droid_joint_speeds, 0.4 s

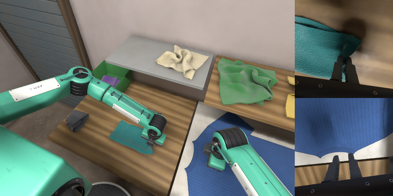R joints 86 90 -98 124 -100 76 -55, 424 -462 167, 9 -1 -100, -100 -1 -9, 20. L joints 78 -14 -111 74 83 -76 91, 455 -194 22, 0 11 -99, -2 -99 -11, 7. Torso joints 689. Base. Camera 119 -328 808, 60 27 -75, 41 -91 -1

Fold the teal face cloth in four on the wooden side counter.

[0.00, 0.00, 0.00, 0.00, 0.00, 0.00, 0.00, 0.82, 0.10, 0.25, 0.13, 0.37, -0.04, 0.09, 0.10, 0.93, 0.000, 0.000, 0.000, 0.000]
